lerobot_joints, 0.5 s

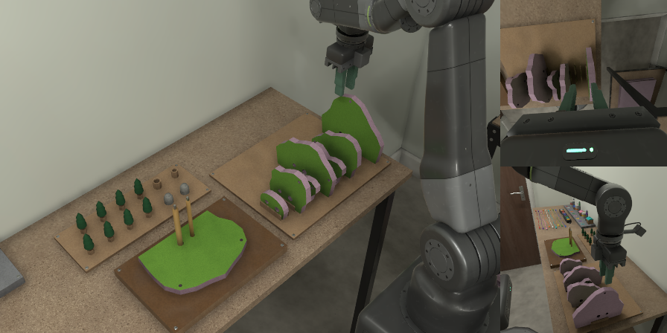R joints 19 32 79 0 69 -19, 515 -228 180, 0 0 -100, 0 -100 0, 28. Torso joints 467. Base. Camera -144 697 972, 53 -50 -68, -69 -72 -1
{"j1.pos": 19.3, "j2.pos": 31.9, "j3.pos": 79.1, "j4.pos": 0.2, "j5.pos": 68.8, "j6.pos": -19.5, "grip.pos": 25, "t1.pos": 466.6, "forward.pos": 0.0, "left.pos": 0.0, "turn_left.pos": 0.0}

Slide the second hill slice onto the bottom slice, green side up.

{"j1.pos": 21.6, "j2.pos": 34.7, "j3.pos": 82.5, "j4.pos": -0.3, "j5.pos": 62.8, "j6.pos": -21.6, "grip.pos": 25, "t1.pos": 466.6, "forward.pos": 0.0, "left.pos": 0.0, "turn_left.pos": 0.0}
